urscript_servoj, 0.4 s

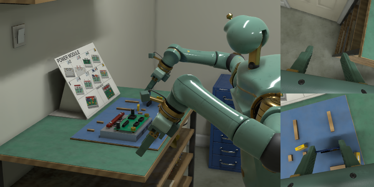R joints 130 98 -104 108 -129 81 5, 514 -562 94, 53 -15 -83, -28 -96 0, 49. L joints 121 82 -79 126 -122 96 4, 517 349 182, 54 -11 -83, -21 -98 -1, 60. Torso joints 161. Camera 491 1568 702, 3 -96 -29, -100 -3 1
servoj([2.2688, 1.7075, -1.8145, 1.8888, -2.2500, 1.4198, 0.0924]) # right
rq_move(142) # right
servoj([2.1110, 1.4377, -1.3793, 2.1938, -2.1252, 1.6772, 0.0616]) # left
rq_move(116) # left
set_torso([0.161])

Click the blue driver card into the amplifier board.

servoj([2.2383, 1.5802, -1.7459, 2.0458, -2.3474, 1.5471, 0.3234]) # right
rq_move(162) # right
